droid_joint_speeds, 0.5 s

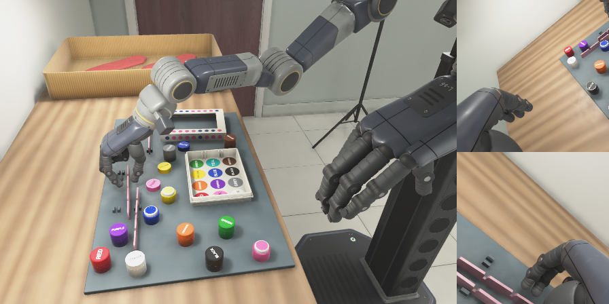R joints -20 64 -17 35 -2 -64 29, 695 49 39, 0 0 -100, 100 6 0, 15, tips 15 32 124, 23 62 125, 6 62 125, -10 40 66, -21 39 59. L joints 90 77 -47 114 83 -99 15, 375 389 260, 0 0 -100, -100 0 0, 96, tips 15 12 123, 21 -106 124, 4 -106 125, -13 -107 122, -28 -104 102. Torso joints 520. Base. Camera 591 648 513, -15 -80 -57, -99 17 3

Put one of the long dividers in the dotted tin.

[0.00, -0.01, 0.00, -0.03, -0.01, 0.04, 0.01, 1.00, 0.000, 0.020, 0.000, -0.001, -0.017, 0.001, 0.000, -0.019, 0.000, 0.000, 0.000, 0.000, 0.000, 0.000, 0.000, 0.00, 0.00, 0.00, 0.00, 0.00, 0.00, 0.00, 0.00, 0.000, 0.000, 0.000, 0.000, 0.000, 0.000, 0.000, 0.000, 0.000, 0.000, 0.000, 0.000, 0.000, 0.000, 0.000, 0.000, 0.000, 0.000, 0.000]
